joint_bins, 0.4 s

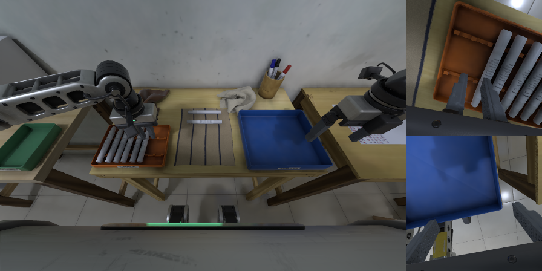R joints -7 102 4 129 97 -80 39, 310 -347 138, 0 0 -100, 0 -100 0, 110. L joints 70 52 -80 120 -104 90 -107, 370 189 58, 0 0 -100, -11 99 0, 21. Torso joints 330. Base. Head 0 56. Camera 111 0 441, 56 0 -83, 0 -100 0

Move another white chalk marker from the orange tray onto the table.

128 128 128 128 128 128 128 255 125 142 127 136 126 122 104 49 128 128 128 128 128 128
